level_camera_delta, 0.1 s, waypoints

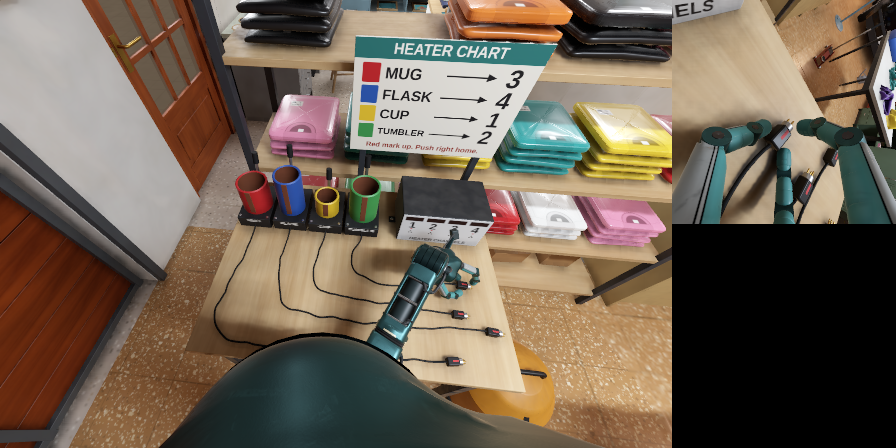R 351 709 321, 71 70 -13, 19 -36 -91, 35, tips 0 -26 152, 22 13 152, -22 13 152. Base. Camera 733, 0 80 60, 100 0 0

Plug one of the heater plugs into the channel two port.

R502501500500499501500t500500500i500500500m500500500 B500500500
